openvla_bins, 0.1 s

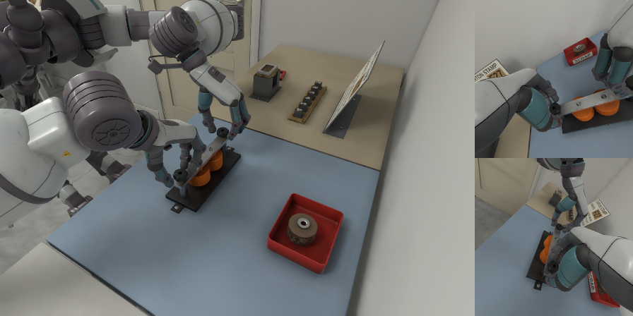R -128 31 598, 1 74 67, 60 -54 59, 37, tips 21 29 153, 34 86 155, 9 86 154. L -40 -77 718, -1 74 67, -96 -21 21, 35, tips 21 -31 154, 34 -86 155, 9 -87 155. Base. Camera 1373, 0 -74 -67

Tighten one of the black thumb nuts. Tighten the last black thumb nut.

128 128 128 129 108 110 47 128 131 128 128 127 128 128 128 128 127 128 128 128 108 109 49 128 127 128 128 130 128 128 129 128 128 128 128
